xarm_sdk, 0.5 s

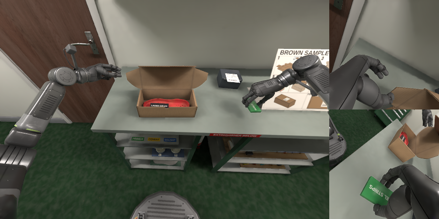R 550 -402 913, 8 3 -100, -9 100 2, 45, tips 15 15 124, 24 75 125, 6 75 125, -10 41 57, -21 41 52. L 629 263 1016, 28 -88 -38, -92 -36 15, 40, tips 15 -19 125, 24 -74 125, 6 -75 125, -10 -40 66, -22 -39 59. Base. Head 3 45. Camera 102 4 1357, 66 4 -75, 6 -100 0
right.set_servo_cartesian([550.2, -401.8, 913.3, 179.0, 4.7, -174.7])
right.set_gripper_position(399)
right.move_thumb(15.1, 15.2, 124.1)
right.move_index(23.7, 75.3, 125.3)
right.move_middle(6.4, 75.3, 125.2)
right.move_ring(-9.5, 41.0, 57.3)
right.move_little(-21.4, 40.7, 52.2)
left.set_servo_cartesian([628.7, 263.3, 1015.7, 158.0, -65.6, -48.6])
left.set_gripper_position(357)
left.move_thumb(15.0, -19.0, 124.5)
left.move_index(23.9, -73.9, 125.3)
left.move_middle(6.3, -74.7, 125.3)
left.move_ring(-9.9, -40.4, 65.7)
left.move_little(-21.6, -38.9, 59.4)
base.move(0.0, 0.0, 0.0)
head.move(3.2, 45.3)

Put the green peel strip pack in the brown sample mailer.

right.set_servo_cartesian([545.9, -377.0, 925.6, 178.9, 4.5, -180.0])
right.set_gripper_position(266)
right.move_thumb(15.9, 28.4, 122.2)
right.move_index(23.2, 69.0, 124.5)
right.move_middle(6.0, 69.3, 123.9)
right.move_ring(-10.2, 42.6, 55.8)
right.move_little(-21.2, 41.2, 51.7)
left.set_servo_cartesian([628.7, 263.0, 1015.8, 158.0, -65.6, -48.6])
left.set_gripper_position(360)
left.move_thumb(15.1, -18.5, 124.5)
left.move_index(23.9, -73.4, 125.3)
left.move_middle(6.3, -75.3, 125.3)
left.move_ring(-9.9, -40.4, 65.8)
left.move_little(-21.3, -38.8, 59.4)
base.move(0.1, 0.1, 0.0)
